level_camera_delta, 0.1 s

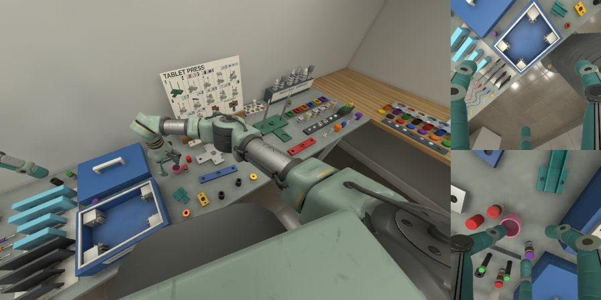R -258 575 370, 0 100 0, -88 0 -47, 63, tips 0 -40 147, 34 20 147, -34 20 147. L -405 230 108, 0 100 0, 95 0 31, 142, tips 0 82 147, 71 -41 147, -71 -41 147. Base. Camera 680, 0 78 63, 100 0 0

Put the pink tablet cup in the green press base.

R503498506500522500499t500501500i499500500m501500500 L500500500500500500500
